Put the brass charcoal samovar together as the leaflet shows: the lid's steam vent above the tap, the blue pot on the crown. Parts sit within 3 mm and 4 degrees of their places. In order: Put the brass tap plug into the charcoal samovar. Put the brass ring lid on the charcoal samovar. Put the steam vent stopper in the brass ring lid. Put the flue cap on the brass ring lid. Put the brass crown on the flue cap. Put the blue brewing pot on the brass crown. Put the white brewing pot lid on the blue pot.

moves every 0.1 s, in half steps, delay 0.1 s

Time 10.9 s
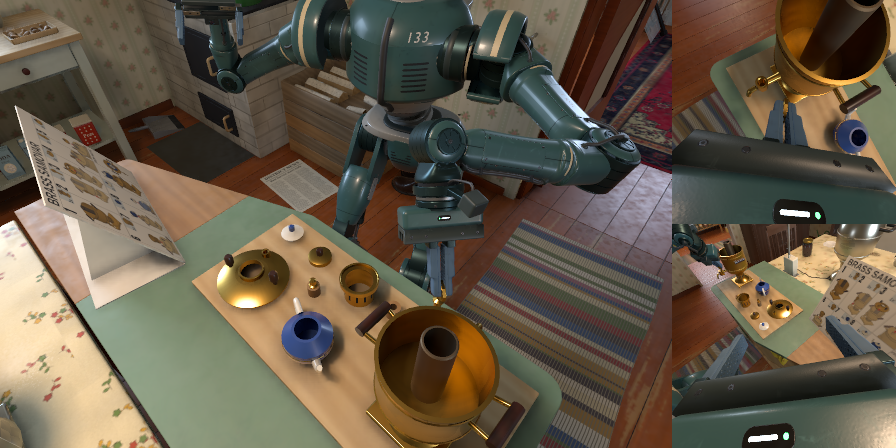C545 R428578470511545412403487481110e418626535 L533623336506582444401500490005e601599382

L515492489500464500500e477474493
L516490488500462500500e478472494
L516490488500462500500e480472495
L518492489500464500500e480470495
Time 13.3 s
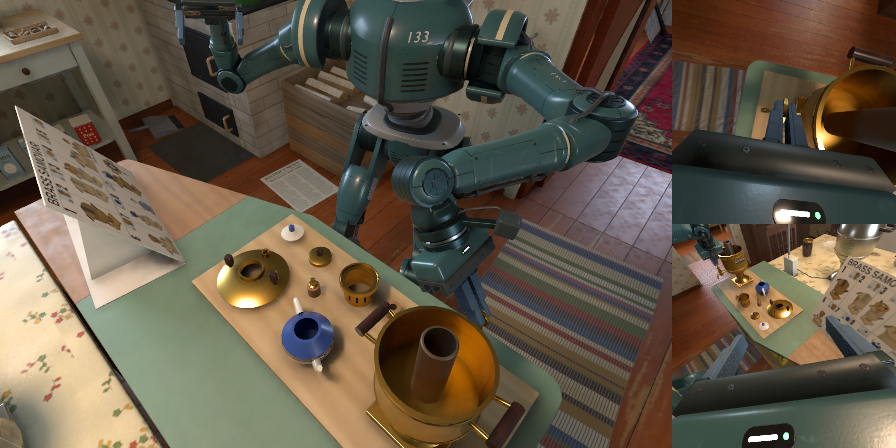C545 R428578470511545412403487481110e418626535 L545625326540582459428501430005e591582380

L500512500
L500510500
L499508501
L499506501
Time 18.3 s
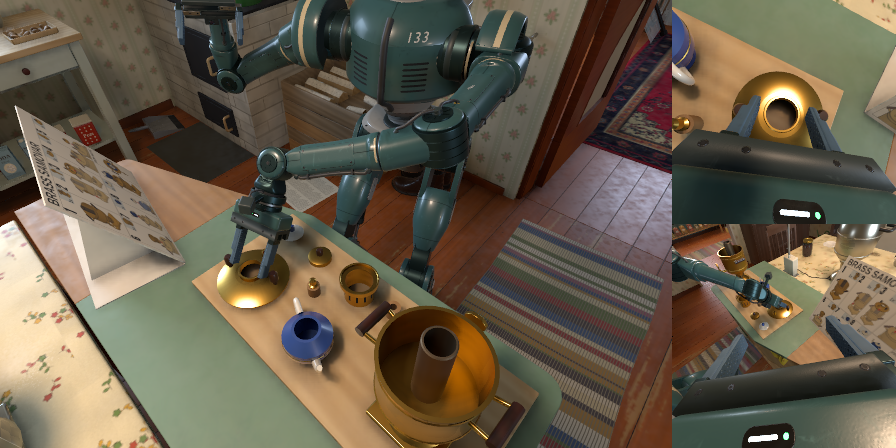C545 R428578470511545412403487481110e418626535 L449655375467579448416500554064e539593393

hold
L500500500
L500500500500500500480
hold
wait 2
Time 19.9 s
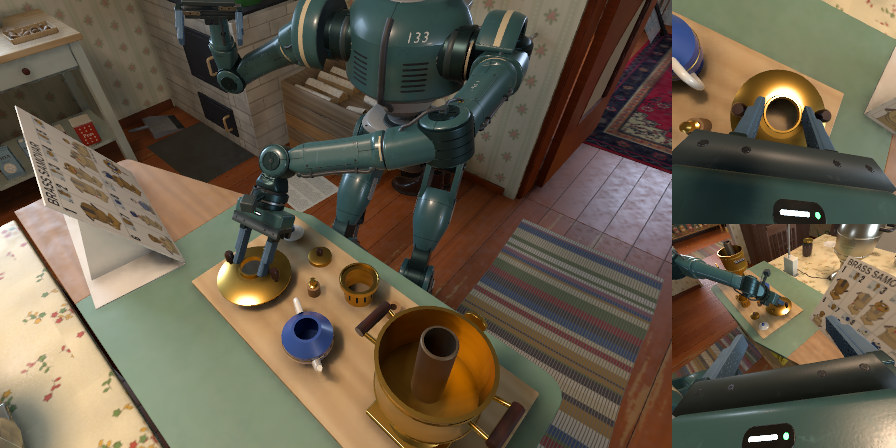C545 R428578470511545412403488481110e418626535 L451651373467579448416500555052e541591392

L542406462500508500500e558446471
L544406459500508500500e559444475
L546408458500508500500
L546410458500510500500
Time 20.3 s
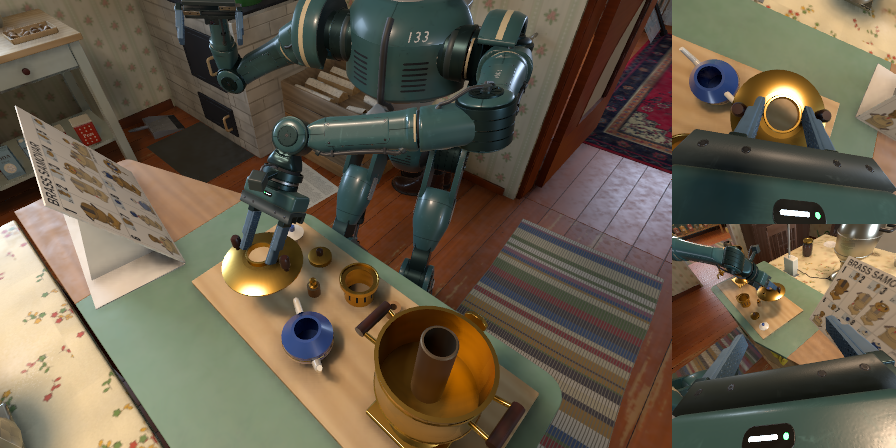C545 R428578470511545412403488481110e418626535 L459632365464579450419500559052e552581386

L550412453500510500500
L551418452500510500500
L557426449500510500500
L562430443500510500500
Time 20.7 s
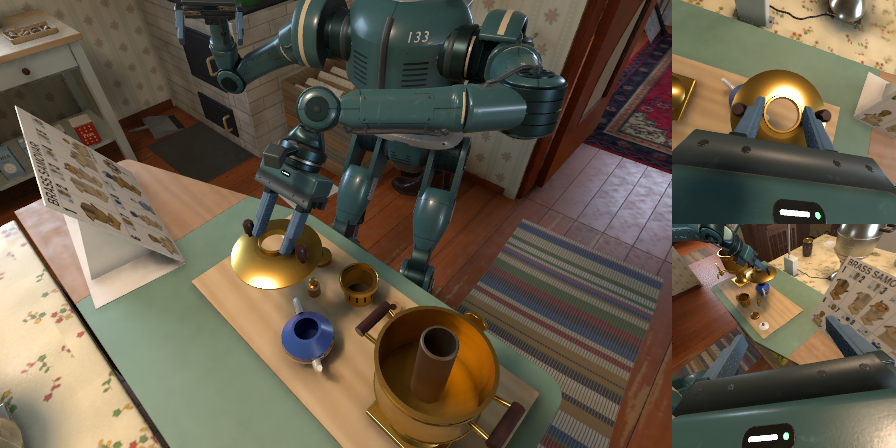C545 R428578470511545412403488481110e418626535 L470614356460579453424500565052e566573383

L565438440500510500500
L567444437500510500500
L573454433500510500500
L574462432499510501500
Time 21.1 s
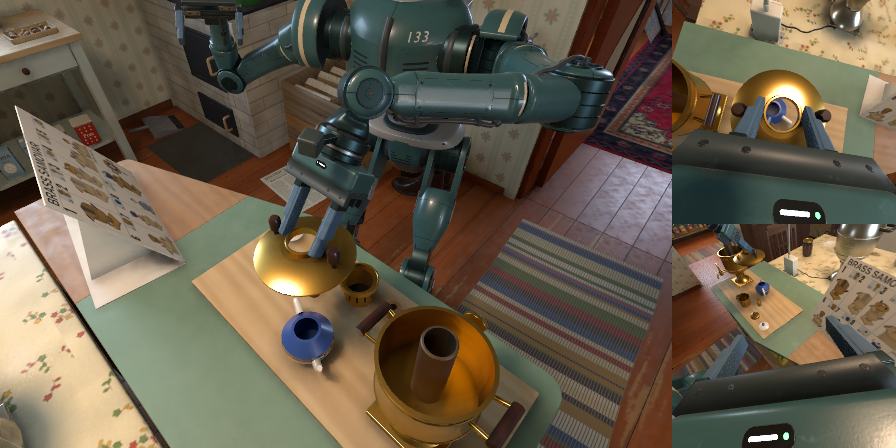C545 R428578470511545412403488481110e418626535 L484601343457579457429500571052e579570382

L575468431499510501500
L578472430500510500500
L579478429500510500500e540502503
L578484428499508499500
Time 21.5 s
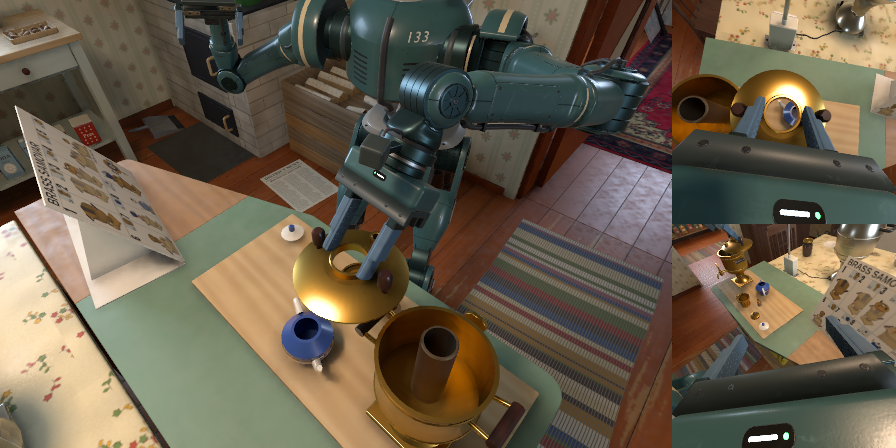C545 R428578470511545412403487481110e418626535 L500595328453579460435500576052e590571382

L579490426499506499500
L578498430500506500500
L567512439
L555524450499502499500
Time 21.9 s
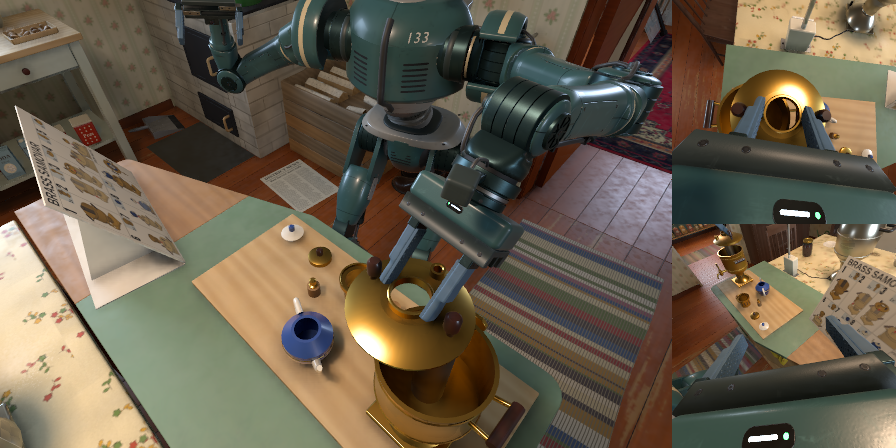C545 R428578470511545412403487481110e418626535 L517594313451579463439500579052e596573382

L534530468
L517530483
L507518495
hold
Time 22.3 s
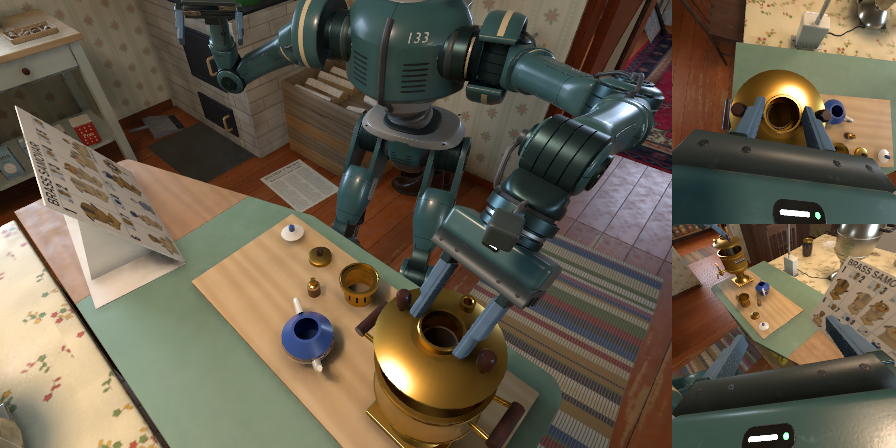C545 R428578470511545412403487481110e418626535 L523600307451579463440500580052e598576382

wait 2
L500500500
L500502500
L500506500500502503500
L499510501
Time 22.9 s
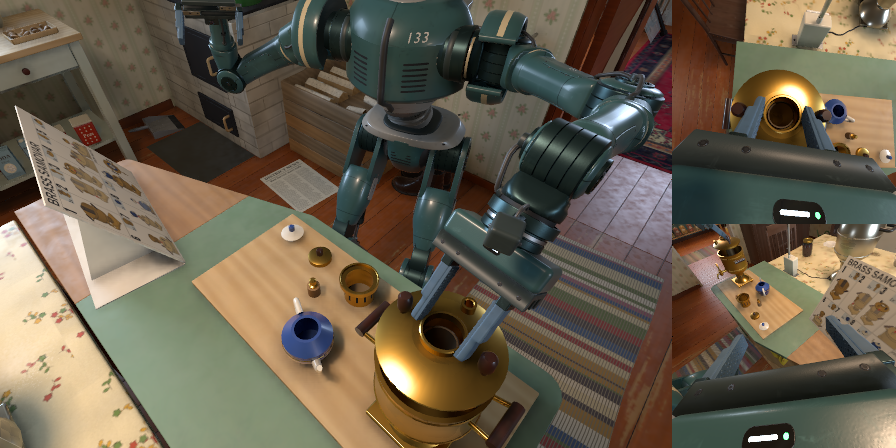C545 R428578470511545412403487481110e418626535 L523601307451579463439501580052e598577382

L500510500
L497508500
L500508500
L500510500
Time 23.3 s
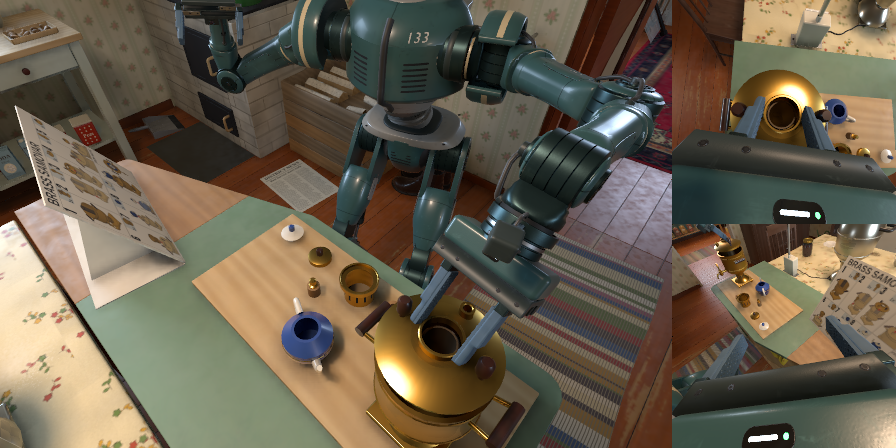C545 R428578470511545412403488481110e418626535 L523603307450578463440500580052e599578382

L501510501
L500510500
L500510500
L500508500
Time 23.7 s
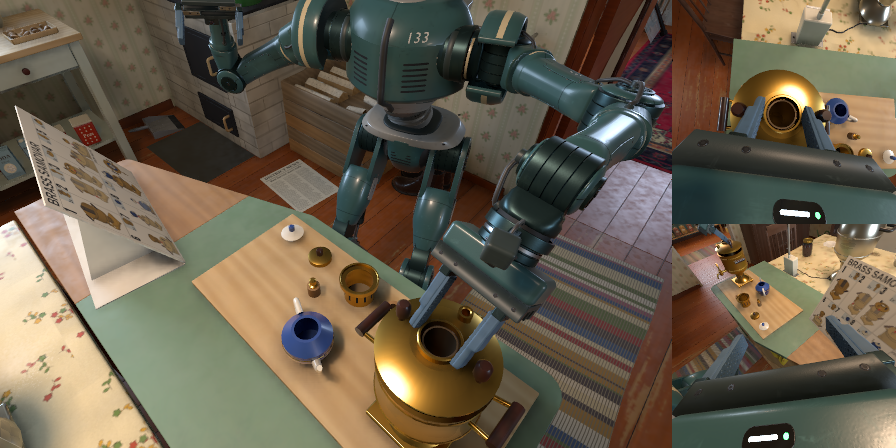C545 R428578470511545412403487481110e418626535 L523605307450579463440500580052e600579382

L501508501
L500508500
L500510500
L500508500
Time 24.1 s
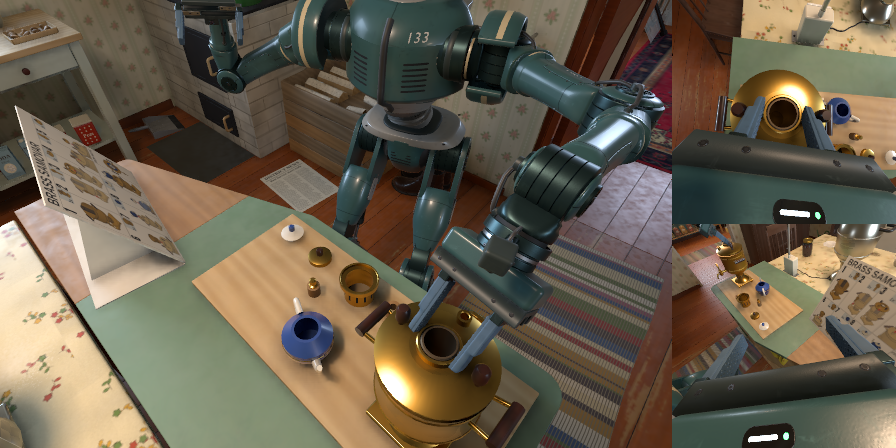C545 R428578470511545412403487481110e418626535 L523607307450578463440500580052e600580382

L501508501
L500506500
L500504500
L500502500
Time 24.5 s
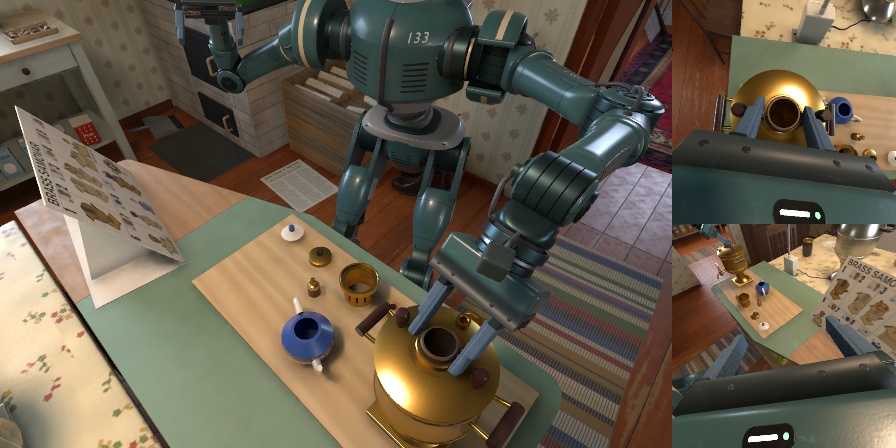C545 R428578470511545412403487481110e418626535 L523609307450578463440500580052e600581382

L500504500500500500511
hold
hold
hold
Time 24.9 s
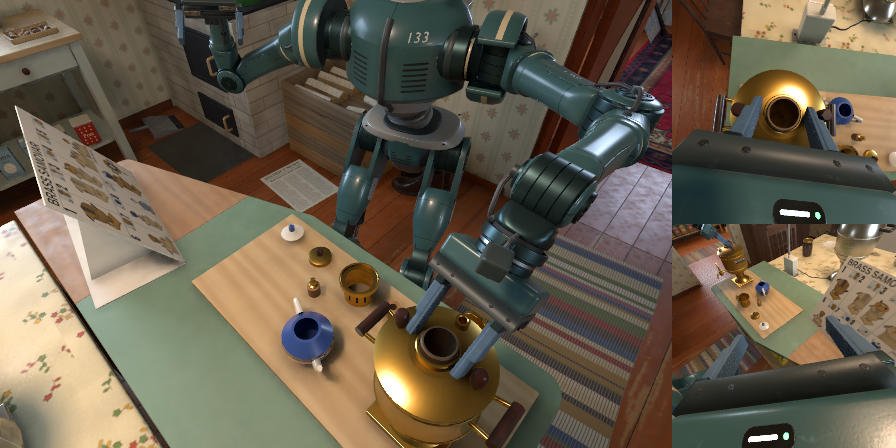C545 R428578470511545412403487481110e418626535 L523609307450578463440500580063e601581382

hold
L500500500
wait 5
L500478500
L497456503
L484436521
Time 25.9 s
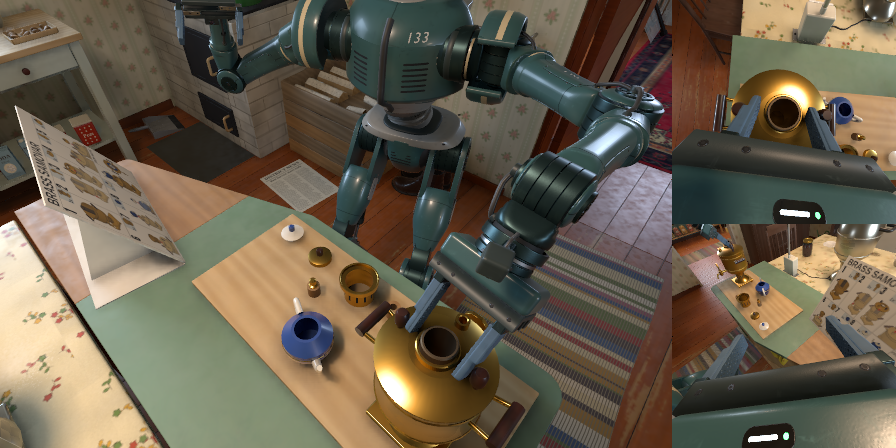C545 R428578470511545412403487481110e418626535 L523608307450579463440500580063e600581382

L470434543500502500467
L453448565
L442468580501502499500
L437490586501504499500
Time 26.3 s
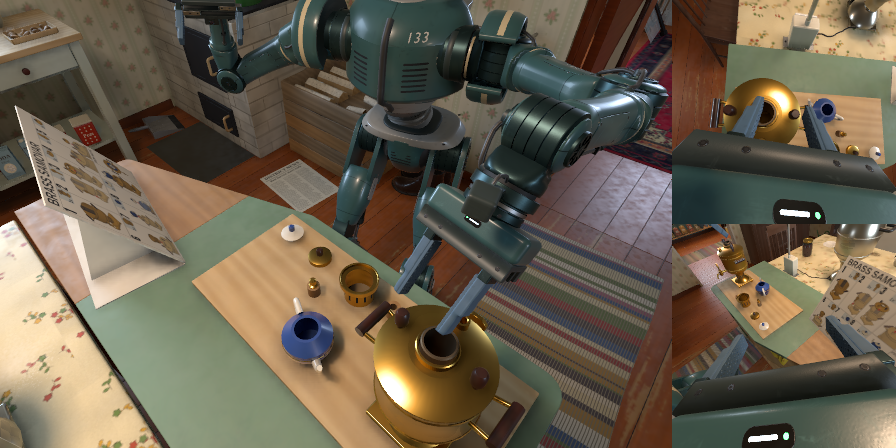C545 R428578470511545412403487481110e418626535 L517595315450578463441500580051e599575382

L438506587501504499500
L438522587501504499500
L440532586501506499500
L444546578e484504497
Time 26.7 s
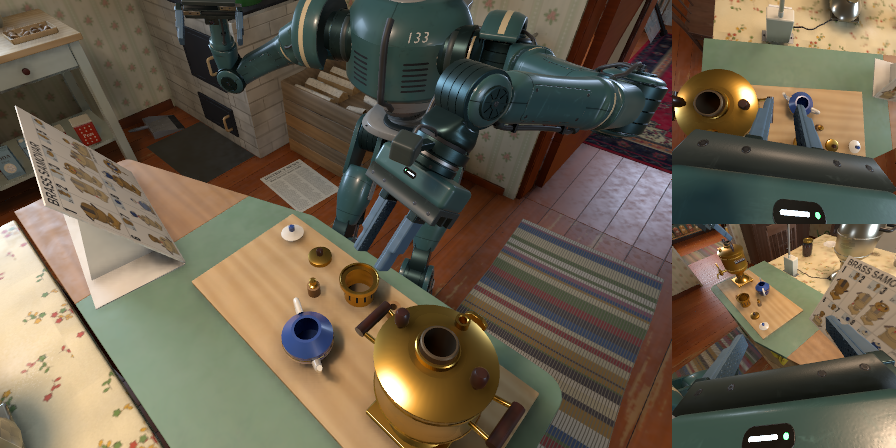C545 R428578470511545412403487481110e418626535 L504596333450579465443500582030e598574382

L446558573503506500500e483510495
L451570567503506500500e481516494
L457580561501506499500
L463588553
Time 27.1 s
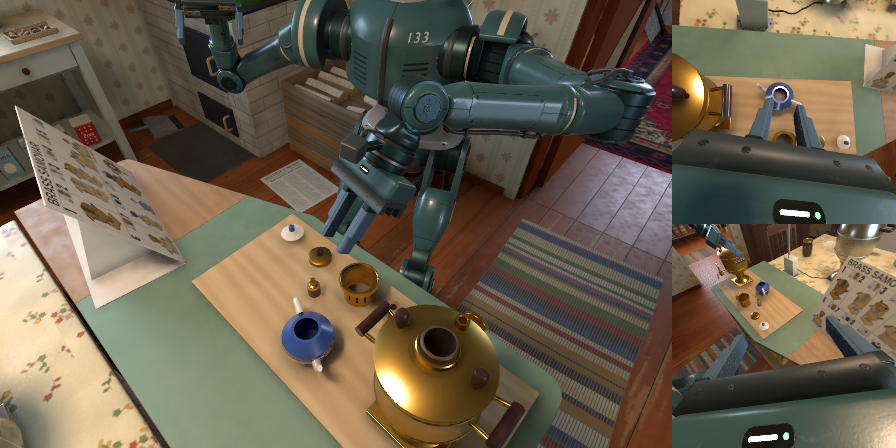C545 R428578470511545412403487481110e418626535 L493607349449580468446500584030e594576381

L465592549501504499500
L469594544501504499500
L470594543501504499500
L474590538500504500500
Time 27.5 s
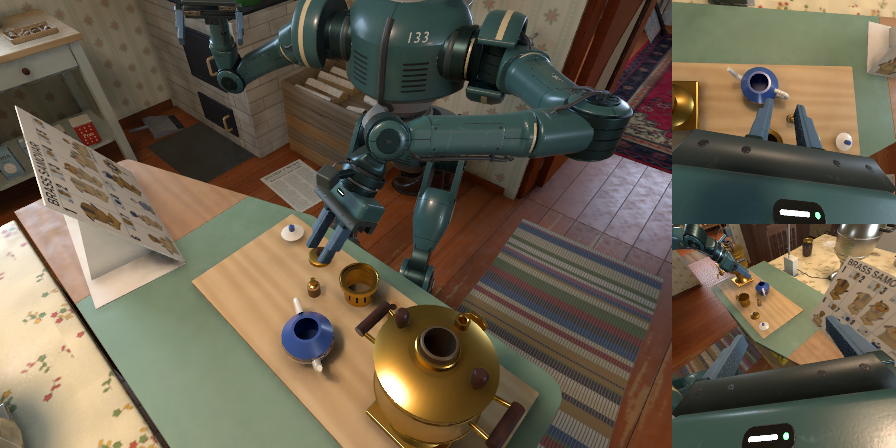C545 R428578470511545412403487481110e418626535 L485627359450581469448500586030e589583380

L478582531e476534497
L484568524500502500500e479526500
L490546515
L496526507
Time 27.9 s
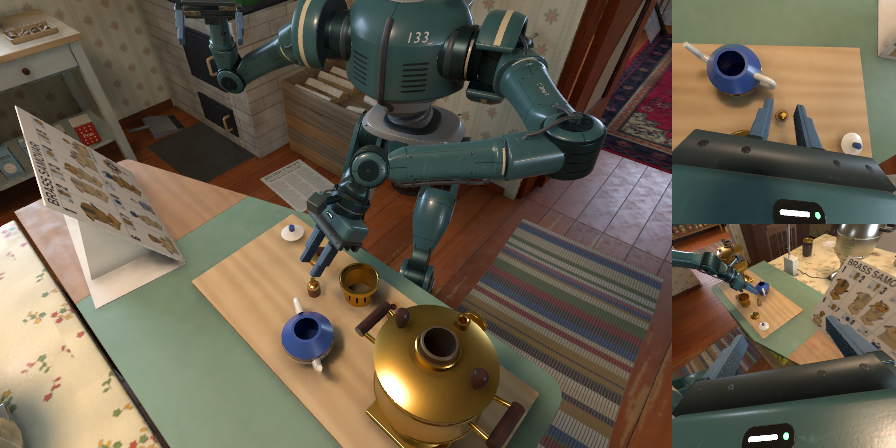C545 R428578470511546412403487481110e418626535 L481644366449581470450500587030e584590379

hold
L500500500
hold
L500502500
L500514500
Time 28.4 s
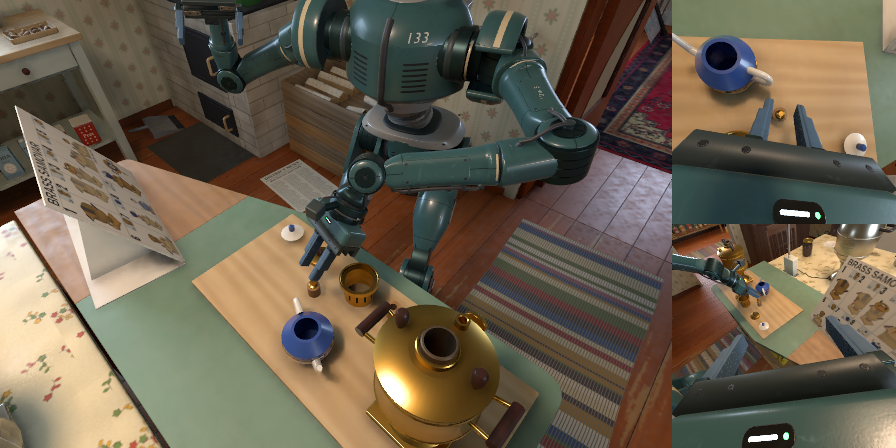C545 R428578470511545412403487481110e418626535 L480647367449581471450500587030e583591379

L500528500501500499500
L500534500
L500530500
L500526500
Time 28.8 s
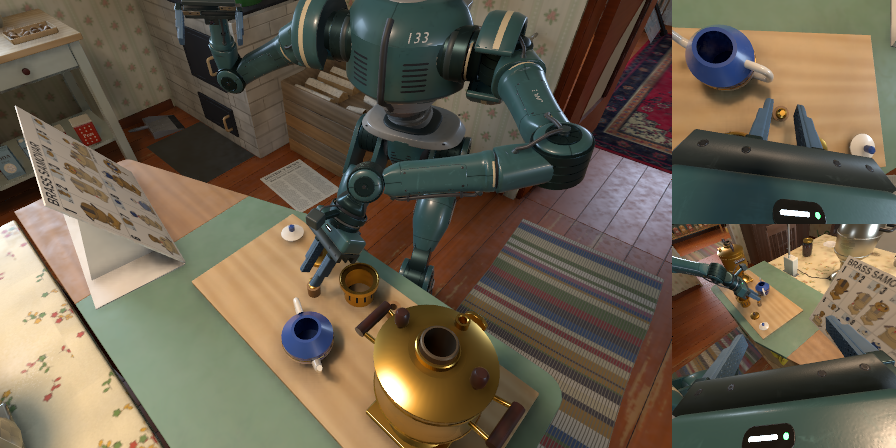C545 R428578470511545412403487481110e418626535 L480652367450581471450500587030e582594379

L500518500
L500510500
hold
hold
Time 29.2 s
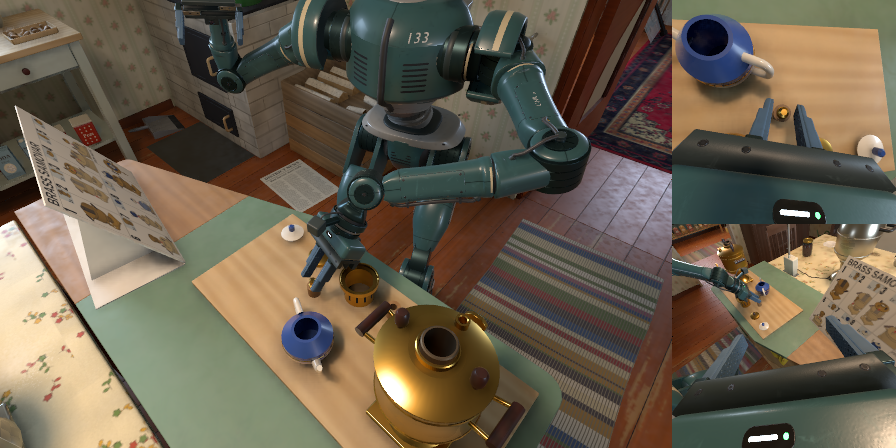C545 R428578470511545412403487481110e418626535 L480656367449581471450500587030e582596380

L500500500500500500478
hold
hold
hold
hold
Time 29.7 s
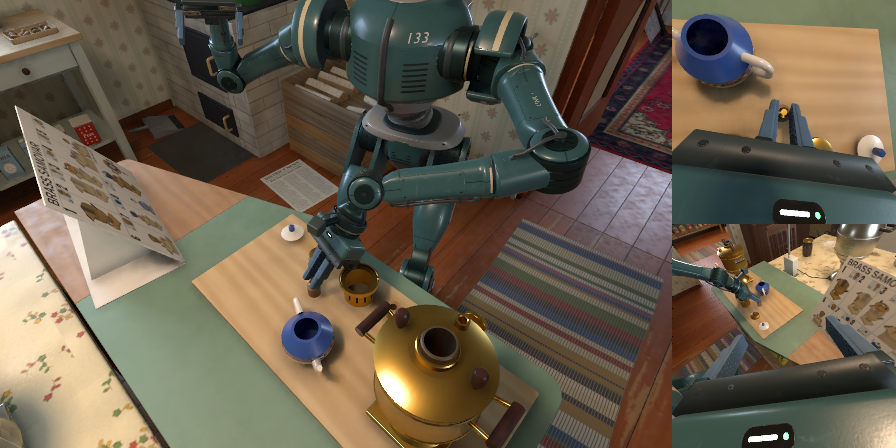C545 R428578470511545412403487481110e418626535 L480656367449581471450500587014e582596380

hold
hold
hold
L501478499
L504454496
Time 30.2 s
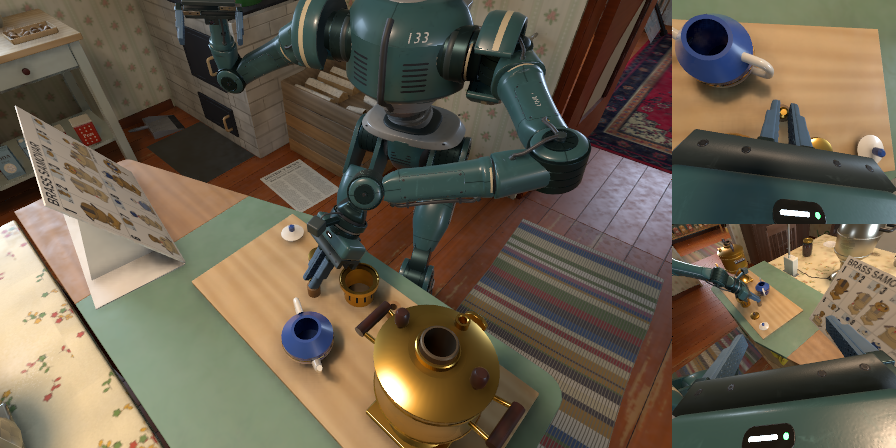C545 R428578470511545412403487481110e418626535 L480655367450581471450500587013e582596380

L513426488500494500500e515458498
Re500500497 L521410479500488500500e520450499
L528400471500486500500e528448501
L533400465500484500500e527454503
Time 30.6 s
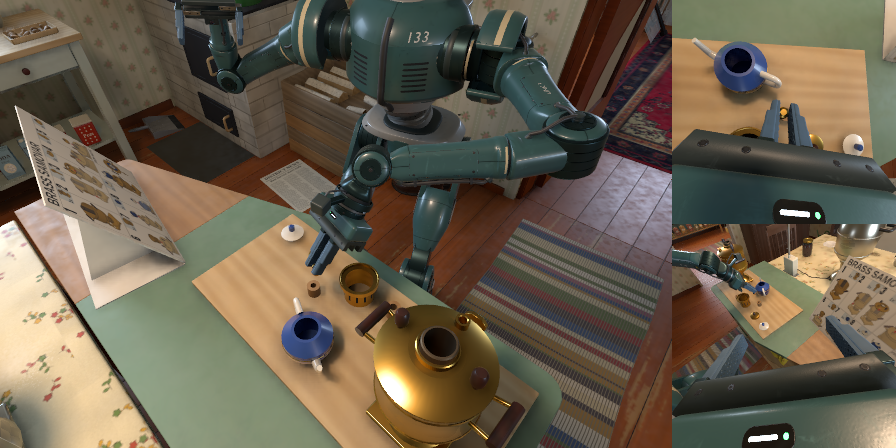C545 R428578470511545412403487481110e418626535 L483639364451581468445500584013e585589379

L546408455500482500500e533458505
L556416446500480500500e537464506
L564430437500478500500e543470509
L567438434500478500500
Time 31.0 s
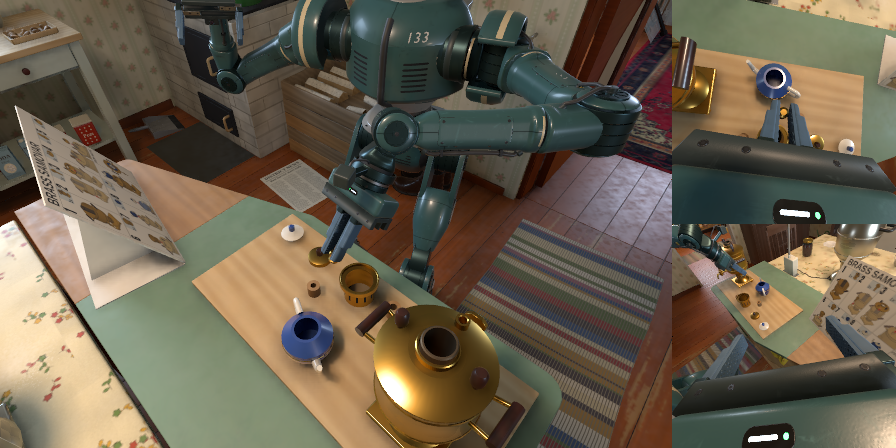C545 R428578470511545412403488481110e418626535 L494621354456581462435500576013e592580380

L573446431500478500500
L575450428500478500500
L578454425500478500500
L578458425499480499500
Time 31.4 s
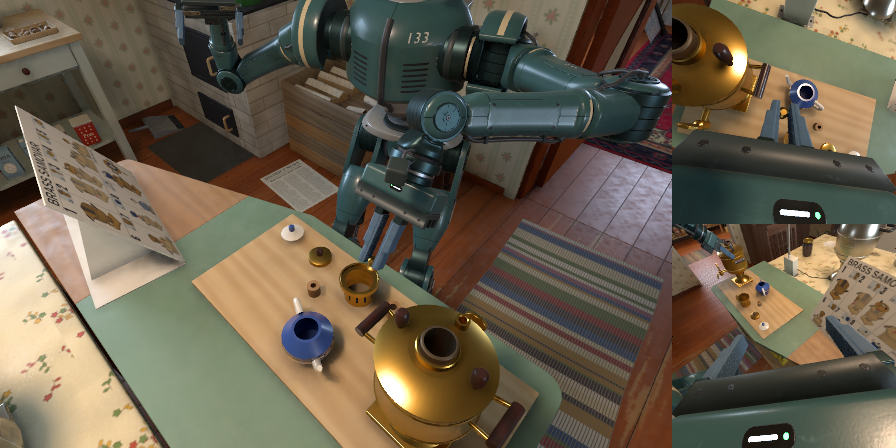C545 R428578470511545412403487481110e418626535 L509609339462581455423500564013e601576382

L577462426499482499500
L577462426500482500500
L570472434500486500500
L556486446500490500500e517496507
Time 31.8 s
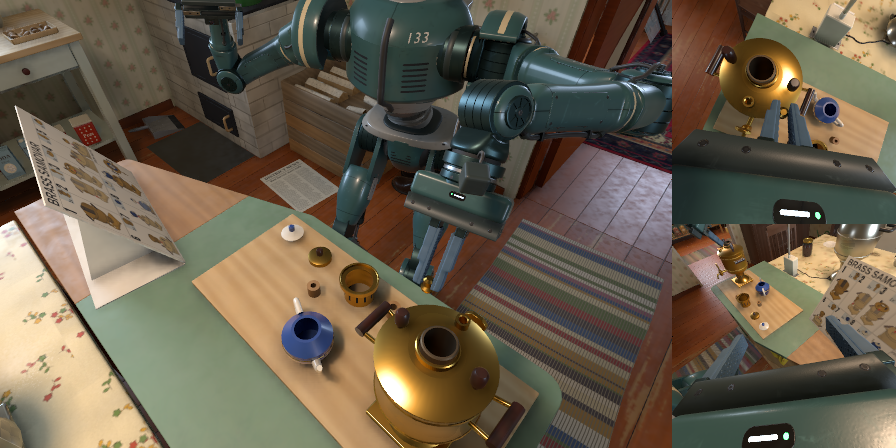C545 R428578470511545412403487481110e418626535 L525601324468581451416500554013e607575384

L540502461e510496504
L528510474
L513510488
hold
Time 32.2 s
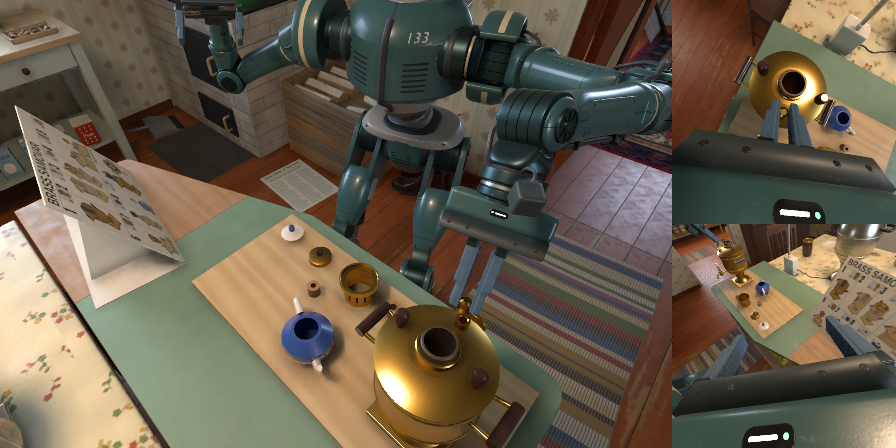C545 R428578470511545412403487481110e418626535 L533602316470581450414500551013e610575385

hold
L500500500
hold
L500504500
L500508500499500499500
L500512500
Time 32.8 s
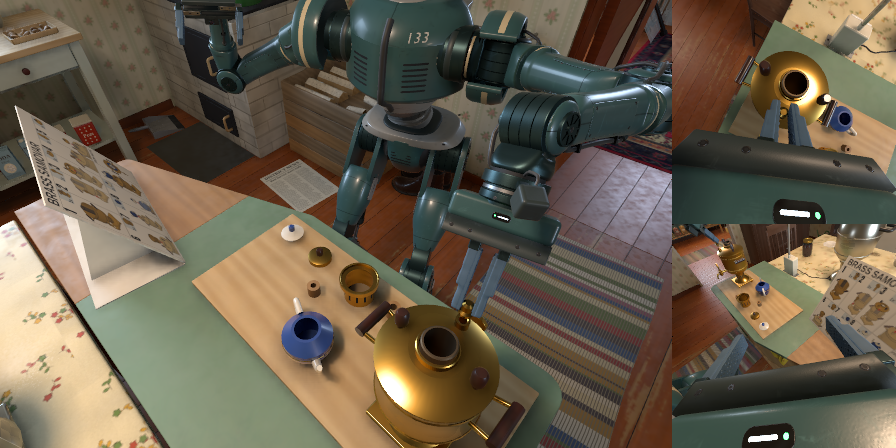C545 R428578470511545412403487481110e418626535 L533602316470581450414500551013e610575385

L500512500
L500510500
L501510501
L501510501
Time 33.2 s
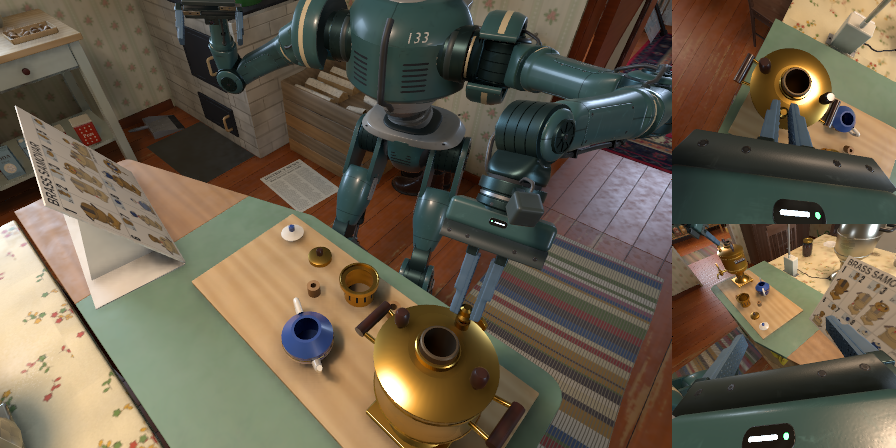C545 R428578470511545412403487481110e418626535 L533604316471581449414501551013e610576385

L500508500
L499506499
L500506500
hold
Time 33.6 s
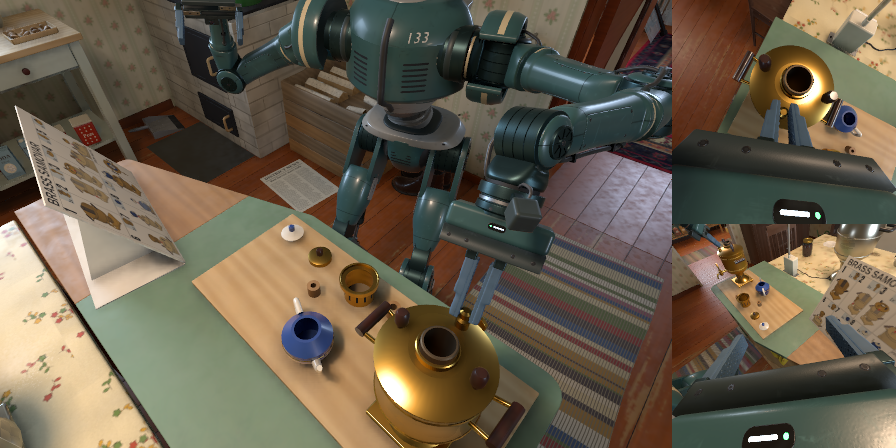C545 R428578470511545412403487481110e418626535 L533606316471581449414501551013e611577385

L500504500501500499517
hold
L500502500500500500500
hold
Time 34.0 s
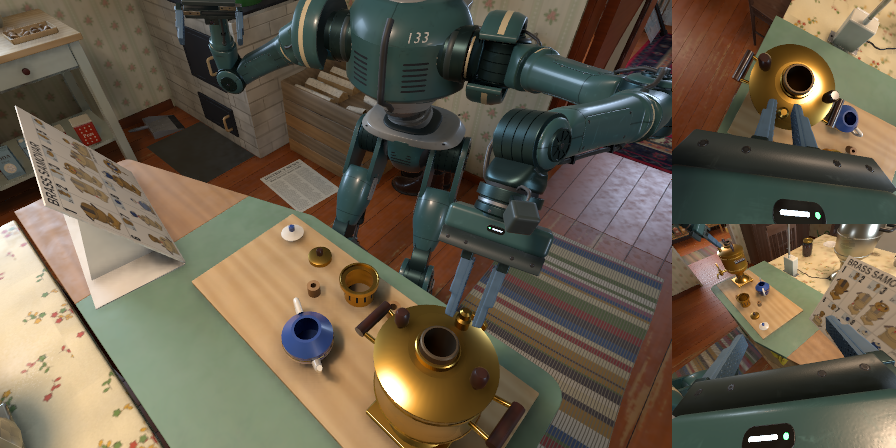C545 R428578470511545412403487481110e418626535 L533607316471581450414501551026e610577385

L500498500
hold
hold
hold
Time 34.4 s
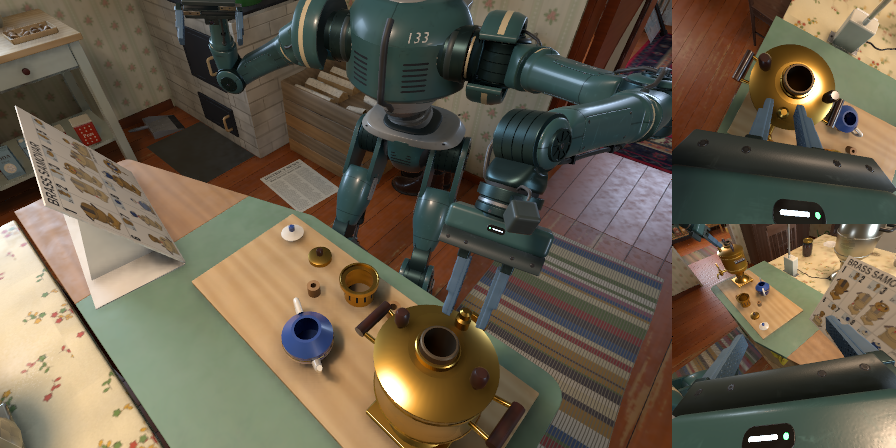C545 R428578470511545412403488481110e418626535 L533607316471581449414501551030e611577385

L499476501
L495456509500500500504
L475452537500504500500
L454466566500508500500
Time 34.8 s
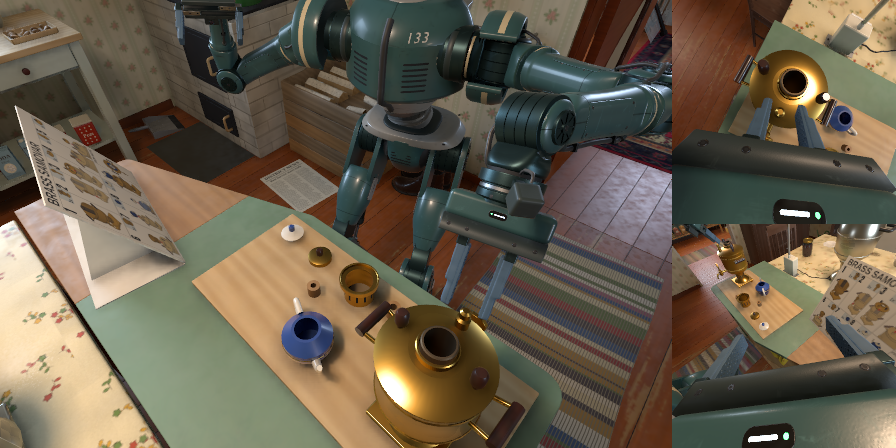C545 R428578470511545412403487481110e418626535 L532601318471581449414501551034e610575385

L440482586500514500500
L434500592500516500500
L434514592500520500500
L434522592501522501500e483496495
